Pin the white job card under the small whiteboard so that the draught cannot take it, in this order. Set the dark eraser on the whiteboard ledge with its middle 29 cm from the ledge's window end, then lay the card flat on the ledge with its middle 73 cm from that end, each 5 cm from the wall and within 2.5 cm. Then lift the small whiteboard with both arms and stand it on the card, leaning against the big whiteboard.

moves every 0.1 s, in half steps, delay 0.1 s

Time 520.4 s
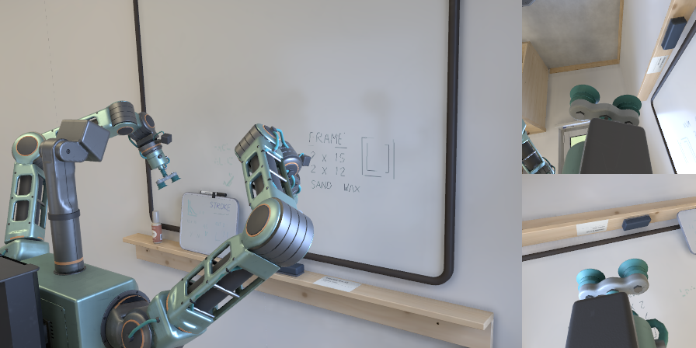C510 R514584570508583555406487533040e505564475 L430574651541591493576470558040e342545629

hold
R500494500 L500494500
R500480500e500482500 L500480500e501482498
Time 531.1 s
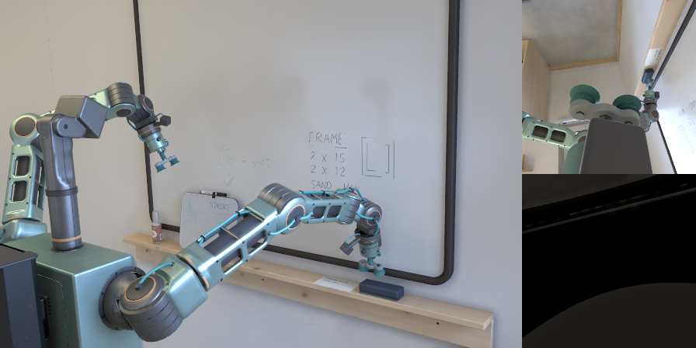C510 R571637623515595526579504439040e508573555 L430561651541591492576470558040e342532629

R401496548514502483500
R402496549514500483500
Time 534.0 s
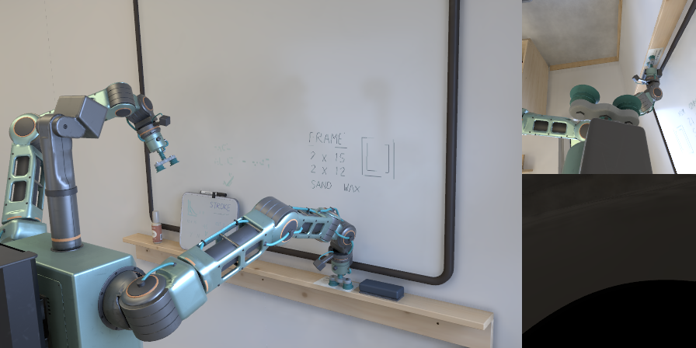C510 R554656640503596527579515440000e504583565 L429561651541591492576470558040e342532629

hold
R500504500
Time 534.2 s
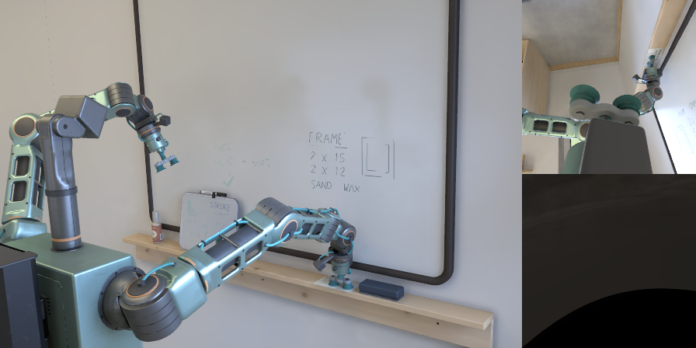C510 R554656640502596527579515440000e504584565 L429561651542591493576470558040e342532629

R498492496
R495478493
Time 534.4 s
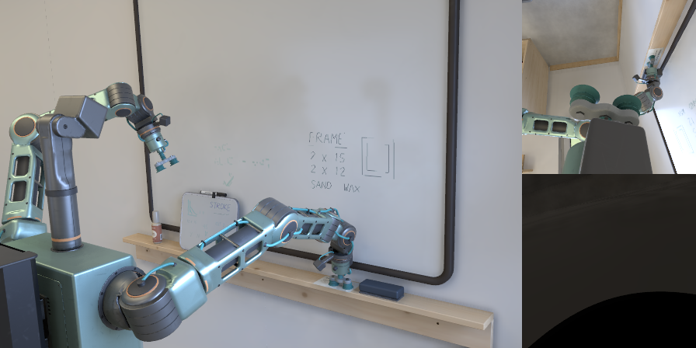C510 R554656640502596527579515440000e504584565 L429561651541591492576470558040e342532629

R485462496
R477460497
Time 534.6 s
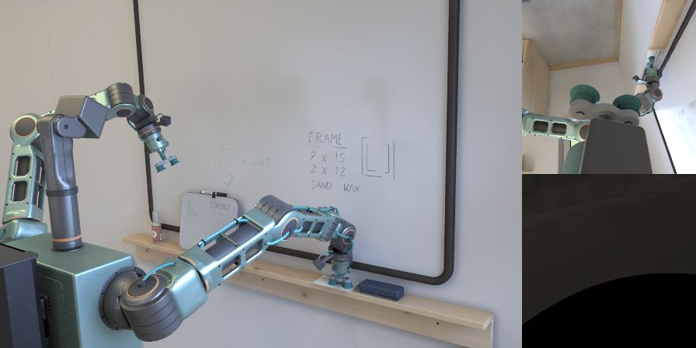C510 R553654639502596527579515440000e504581564 L430562651541591492576470558040e342532629

R483472499
R494490501
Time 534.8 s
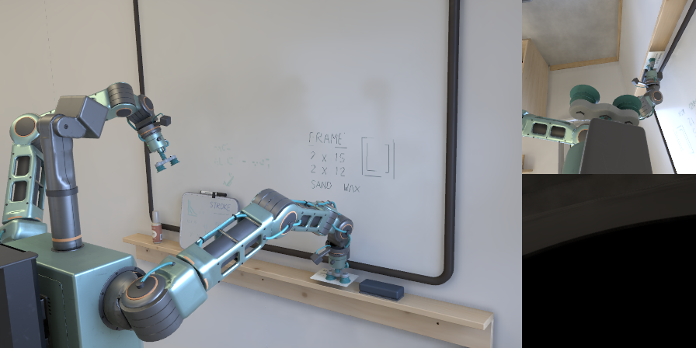C510 R551650639503596528579515441000e503577562 L430561651541591492576470558040e342532629

hold
hold
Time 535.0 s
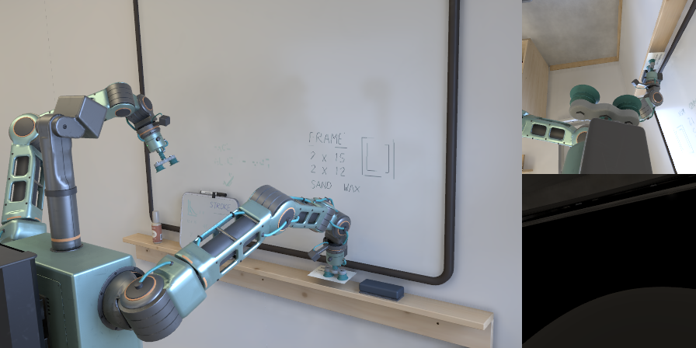C510 R550648639503596527579515441000e503576562 L429561651542591492576470558040e342532629

hold
hold
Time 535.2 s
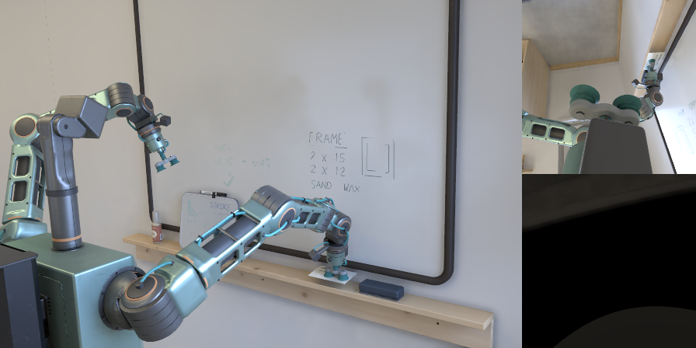C510 R550649639502596527579515440000e503576562 L430562651541591492576470558040e341532629

R464498528 L492518525511508496500
R433498556503498500500 L489540551522518495500
